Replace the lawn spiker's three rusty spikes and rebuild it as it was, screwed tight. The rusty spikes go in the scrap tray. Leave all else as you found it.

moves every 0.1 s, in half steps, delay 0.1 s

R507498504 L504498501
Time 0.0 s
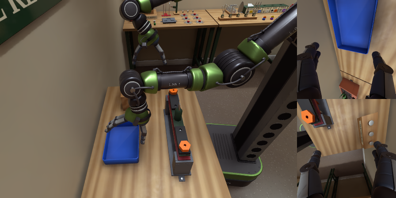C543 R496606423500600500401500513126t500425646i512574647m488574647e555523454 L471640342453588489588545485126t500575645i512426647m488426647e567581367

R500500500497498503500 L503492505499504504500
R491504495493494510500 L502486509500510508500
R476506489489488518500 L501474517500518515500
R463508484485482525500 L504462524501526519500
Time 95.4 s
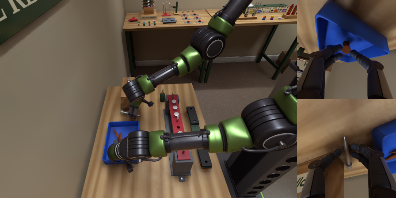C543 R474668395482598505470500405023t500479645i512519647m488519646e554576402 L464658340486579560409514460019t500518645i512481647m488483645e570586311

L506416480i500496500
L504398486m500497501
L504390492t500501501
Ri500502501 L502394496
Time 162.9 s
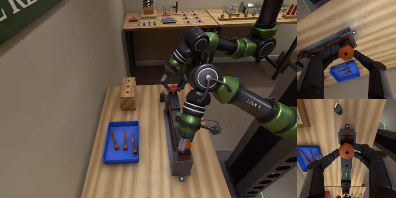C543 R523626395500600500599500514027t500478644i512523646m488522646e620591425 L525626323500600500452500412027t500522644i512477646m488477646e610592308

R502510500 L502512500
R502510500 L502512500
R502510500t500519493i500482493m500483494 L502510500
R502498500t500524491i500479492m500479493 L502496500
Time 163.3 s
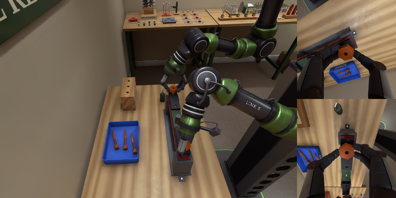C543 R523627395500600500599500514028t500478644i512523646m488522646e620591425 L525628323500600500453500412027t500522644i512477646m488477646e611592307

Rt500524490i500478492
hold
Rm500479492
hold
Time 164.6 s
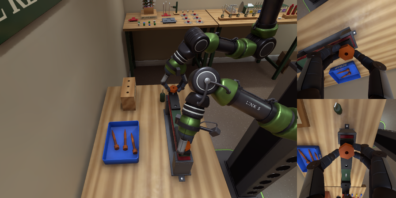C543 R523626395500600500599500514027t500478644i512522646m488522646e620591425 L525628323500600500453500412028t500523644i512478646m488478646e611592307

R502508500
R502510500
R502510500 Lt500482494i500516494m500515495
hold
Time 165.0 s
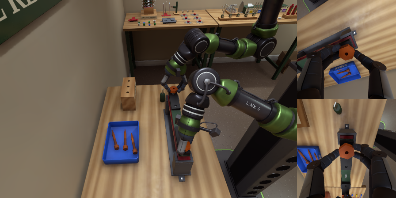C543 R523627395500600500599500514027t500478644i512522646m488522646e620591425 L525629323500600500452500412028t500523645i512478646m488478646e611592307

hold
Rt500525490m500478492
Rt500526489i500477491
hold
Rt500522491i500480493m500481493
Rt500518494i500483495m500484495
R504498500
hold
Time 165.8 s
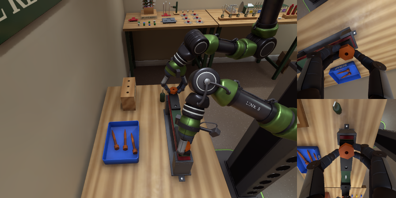C543 R523628395500600500599500513028t500477644i512522646m488522646e620591425 L525629323500600500452500412028t500523645i512478646m488478646e611592307

hold
L502500498t500481493i500517494m500516494
R502500500500506500500i500485495m500485495 L502502498500506500500t500478492i500519493m500518494
R502500500500538500500 L502502500500540500500t500475490i500521492m500520492
R502500500500576500500 L502502500500578500500t500474489i500523491m500521492
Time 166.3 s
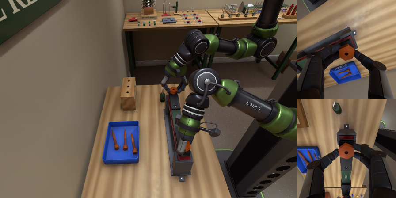C543 R523628395500600500599500511028t500477645i512522646m488522646e620591426 L525629323500600500450500413028t500523645i512478646m488478646e611592307

R502500500500602500500 L502502500500606500500
R502500500500614502500t500522492i500482494m500483494 L504502500500618502500
R502500500500616502500t500524490i500480493m500481493 L504502500500620502500
R502500500502616500500t500525489i500479492m500480492 L504500500500614502500
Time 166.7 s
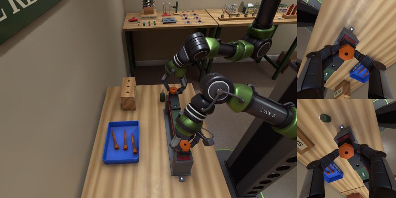C543 R523628395500600499589500454028t500477645i512522646m488522646e615592425 L525629323501600500409501458027t500523644i512478646m488479645e619591305

R502500500502616500500i500480492 L502500500500580504500
R502500500502610500500t500525490 L502500500500542504500
R502500500500578500500i500479492
hold
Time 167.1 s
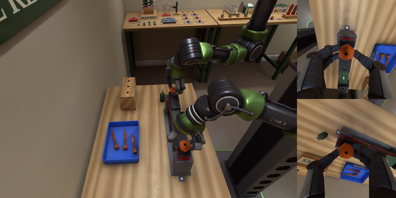C543 R523629395499600500540500408027t500477644i512522646m488521645e605593420 L525629323500600500400500500027t500523644i512478646m488478645e625590305

Rt500526489m500480492
hold
hold
R502500498500502500500t500513496i500489497m500489497 L502500500500502500500t500487496i500512497m500511497
Rt500499500i500499500m500499500 Lt500499500i500501500m500501500
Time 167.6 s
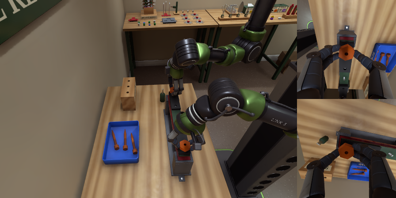C543 R523629395500600500531500405027t500477644i512522646m488521645e602593419 L525629323500600500400500501027t500523644i512478646m488478645e625590305

Rt500499500i500501500m500501500 Lt500501500i500499500m500499500
R506500502500494500500t500498500i500503500m500503500 L502502496500498500500t500502500i500498500m500498500
R522498512500476500500t500498500i500504500m500504500 L504500478500492500500t500503500i500497500m500497500
R540498524500454500500t500493500i500509500m500509500 L508500460500488500500t500508500i500492500m500492500
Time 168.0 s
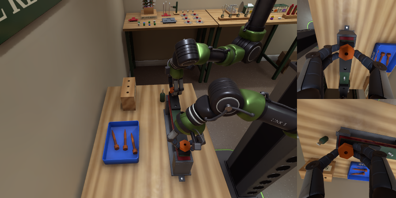C543 R523629395500600500530500405032t500474645i512523646m488523646e602593419 L525629323500600500400500501032t500525645i512476646m488476646e625590305

R550498527500438500500t500484500i500516500m500519500 L519496452500484500500t500517500i500483500m500482500
R552496523500432500500t500477500i500523500m500524500 L530496456500482502500t500523500i500477500m500476500
R544496516500432502500t500476500i500524500m500524500 L540494470500482502500t500524500i500476500m500476500
R534498510500432502500t500484500i500517500 L544496485500482500500t500516500
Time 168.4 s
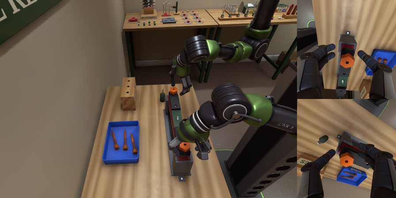C543 R530628399500600500559500419063t500459645i512539646m488540646e614592425 L527629316500600500400500493064t500541645i512460647m488460646e629590306

R526498506500432500500m500508500 L544496500500482500500m500492500
R520498504500432500500 L542498512500482500500
R518498506500432500500 L540498520500482500500
R518498508500436502500 L538498522498482500500
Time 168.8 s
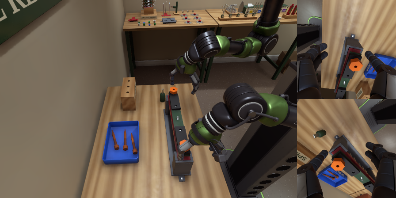C543 R535628400500600500587500450094t500444645i512555646m488556646e625590431 L535628315500600500402500482095t500556645i512445647m488445647e636587305

R514498506500456502500 L526498518
L514498510500494500500
hold
R500500500500498500500
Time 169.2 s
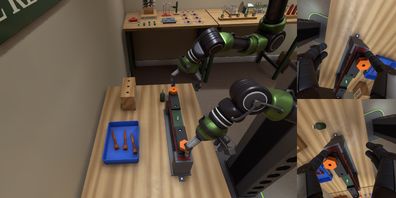C543 R538628402500600500597500477095t500443645i512555646m488556646e632588433 L540628318499600500404499474095t500557645i512444646m488444647e639586300

hold
hold
hold
hold
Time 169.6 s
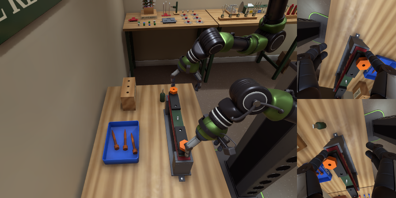C543 R537628401500600500598500478095t500443645i512555646m488556646e632587433 L539628318500600500404500474095t500557645i512444646m488444647e639586300

R502500494 L502500506
R502500486498502500500 L498502514
R516500478 L484502524500500498500
R530500472 L470500530
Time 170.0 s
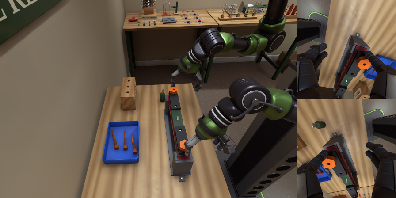C543 R538628401500600500598500478095t500443645i512555646m488556646e632588433 L539628319499600500404499474095t500557645i512444646m488444647e638586300

R534502464500500498500 L468500538
R527500456 L473500548
R511500448 L491500554t500497501
R493500448t500498500 L507498554t500495501
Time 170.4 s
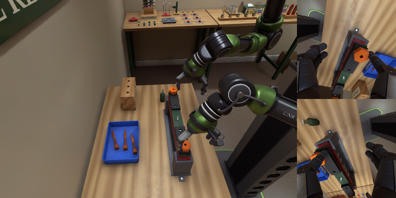C543 R543628394500600500597500477093t500445645i512555646m488556646e631587437 L534628326500600500404500473100t500561644i512444646m488444647e631589300

R476500456 L528500542t500494502
R462500468t500495500 L540500530t500493502
R454498485 L548500511t500493501
R452500505t500491499 L550502493500500500500t500493501
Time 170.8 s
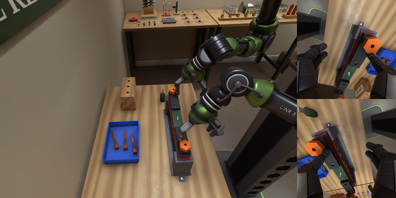C543 R539628387501600500597499477090t500448646i512555646m488556646e624589435 L538628333500600500404500474097t500559646i512444646m488444647e628589297

R458500530t500490499 L542500472
R469500546t500490498 L530500458
R489500556t500492498 L513500452t500501500
R509500556 L497500454t500503499
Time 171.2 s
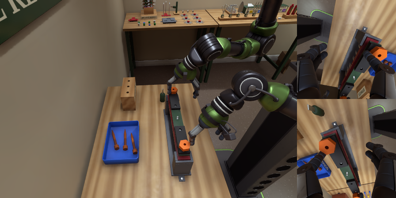C543 R532628390501600499598499479100t500439645i512555646m488556646e622590430 L544628328500600500403500474090t500551647i512444646m488444647e636586293

R527500548 L478500462t500504499
R540500534t500503501 L464500470t500505499
R546500515t500506501 L456500488t500507499
R546502495t500508502 L452500507t500508499
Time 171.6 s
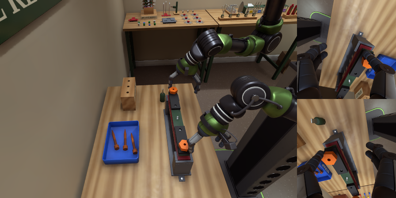C543 R537628398500600499598499478104t500435644i512555646m488556646e628589432 L541629322500600500404500473090t500551646i512444646m488444647e638586297

R540502474t500509502 L458500528t500509499
R528502458t500510502 L465498548t500508499
R511500446498496500500t500509502 L485498556
R493500446t500505501 L505500554t500498500
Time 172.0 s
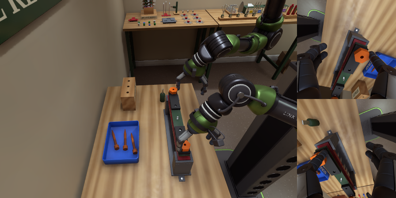C543 R543629394500600500597500476094t500445646i512555646m488556646e631587437 L534629326500600500404500472102t500563644i512444646m488444647e631589300

R477500454t500501500 L528500542t500495501
R464500466t500498499 L540500530t500494501
R456500488t500496499 L548500511t500493501
R454500507t500494499 L550500493t500492501
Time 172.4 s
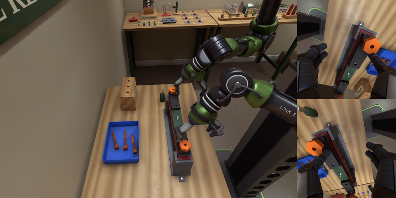C543 R539629387500600500597500478088t500450646i512555646m488556646e624589435 L538629333500600500404500474101t500563644i512444646m488444647e629589297

R462500528t500492499 L544500472t500492501
R472500544t500490499 L535502454t500493501
R491500556t500490499 L515502446
R509500560t500495499 L497500450t500501500
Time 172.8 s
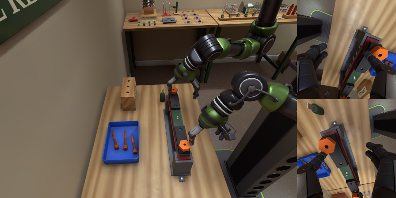C543 R532629390501600499598499480097t500441645i512555646m488556646e622590430 L544629328500600500403500475091t500552646i512444646m488444647e636586293

R527500550 L478498462t500503500
R542500536t500503500 L464498474t500505500
R548500515t500505501 L456500491t500506500
R548500495t500507502 L452500507t500507499
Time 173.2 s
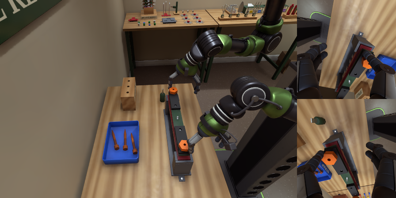C543 R535629398500600499598500478103t500435644i512555646m488556646e628589432 L542629322500600500404500473089t500551646i512444646m488444647e639586297

R540500474t500509502 L458500528t500508499
R528500458500498500500t500510502 L465500546t500507499
R511500444t500511502 L485498558
R493502440t500507501 L505500554500502500500t500497501
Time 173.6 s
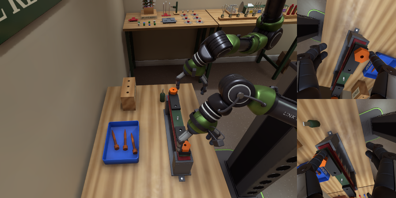C543 R543629395500600500597500475094t500444646i512555646m488556646e632587437 L534629326500600500404500472102t500563645i512444646m488444647e631589300

R475502450 L526500542t500495501
R462502464t500499500 L540500528t500494501
R456500486t500496500 L548500511t500493501
R456500507t500494499 L550500493t500492501
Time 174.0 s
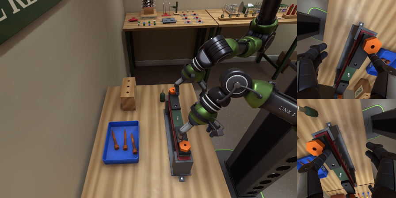C543 R539629387500600500598500478088t500450646i512555646m488556646e624589435 L538629333500600500404500473101t500562645i512444646m488444647e628589297

R462500530t500492499 L544500473t500492501
R472500544t500490499 L534502456
R489500556t500490499 L513502448
R509500560t500494499 L495500452t500502500
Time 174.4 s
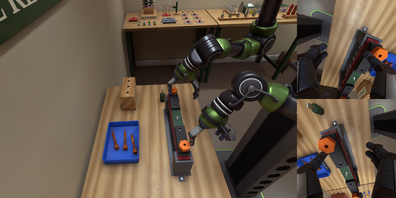C543 R532629390500600500598500480097t500442646i512555646m488556646e622590431 L545629328500600500404500474091t500552646i512444646m488444647e636586292

R527500552 L476498462t500504500
R540500540500502500500t500503500 L468498472t500505500
R532500532t500506501 L472500474t500506499
R520500528t500507501 L482500474t500507499
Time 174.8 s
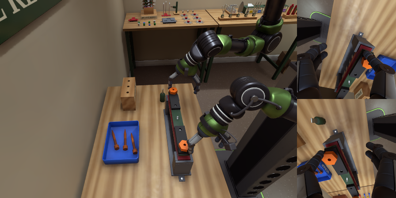C543 R536629398500600500598500479102t500436644i512555646m488556646e628589432 L541629321500600500404500473091t500552646i512444646m488444647e639586297

R506500518t500507501 L494500480t500506499
Lt500503500
R500500504t500501500 Lt500499500
hold
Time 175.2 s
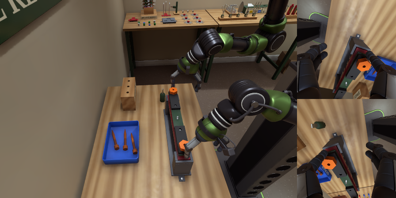C543 R537629401500600500598500479095t500443645i512555646m488556646e632587432 L540629318500600500404500473097t500559645i512444646m488444647e639586300

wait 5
R500500500
hold
hold
R500500492 L500498506
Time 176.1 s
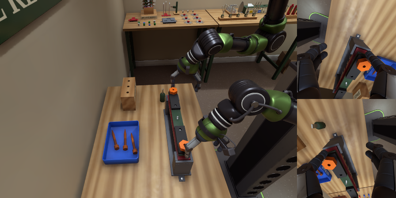C543 R537629402500600500598500479095t500443645i512555646m488556646e632588432 L540629318500600500404500473096t500557645i512444646m488444647e639586300

R502498486 L496496514
R516498478 L482498522
R530500472 L470498528
R534500464 L466500536
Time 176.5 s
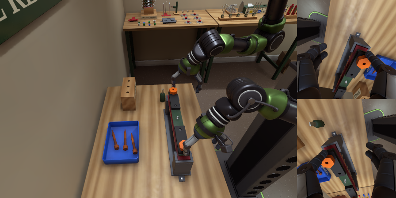C543 R539629399500600500598500479096t500443645i512555646m488556646e631588433 L538629321500600500404500473096t500557645i512444646m488444647e637587300

R528500456 L474500544502502500500
R511500446t500501501 L489500552502502500500
R493500444 L505500550t500495501
R477500454 L526500540t500494501
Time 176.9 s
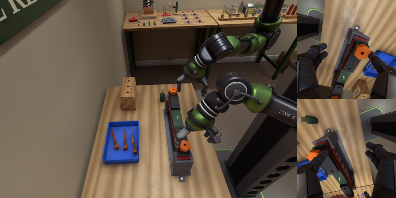C543 R543629392500600500597500477092t500446646i512555646m488556646e630587438 L534629328500600500404500473100t500562645i512444646m488444647e629589300

R464498466 L538500530t500493501
R456500486t500495499 L548500513t500492501
R454500503t500493499 L550502495
R460500524t500493499 L546502475t500493501
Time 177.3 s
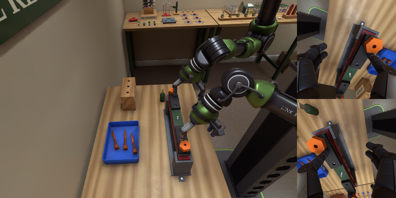C543 R537629387500600500598499479092t500447646i512555646m488556646e623590434 L539629333500600500403500474097t500559645i512444646m488444647e629589296

R472498538t500493499 L541502454
R489500550t500494499 L523504440t500498501
R505500550t500498499 L501502442t500503500
R521500546t500501500 L481500454t500504500
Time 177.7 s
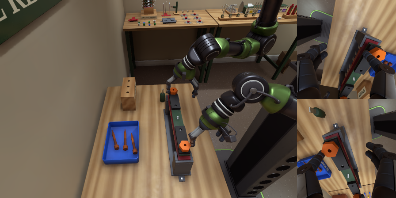C543 R532629392500600499598499479101t500437645i512555646m488556646e622590430 L544629327500600500403500474088t500550646i512444646m488444647e637586293

R534500538t500504500 L468500466t500506499
R542502522t500506501 L468500470t500508499
R548500509t500508501 L470500472t500509499
R548500505t500510502 L464498480t500510499
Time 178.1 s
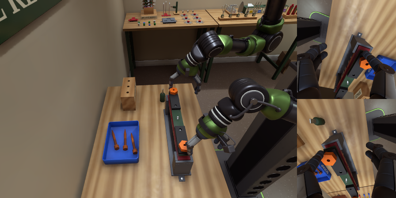C543 R537629398500600500598500479103t500435644i512555646m488556646e629588432 L540629320500600500404500473091t500553646i512444646m488444647e638586299

R538500508t500512502 L458500496t500504499
R494500516t500514502 L454498521t500499500
R442498519t500506501 L458500542t500498500
R416500491t500499500 L472500538
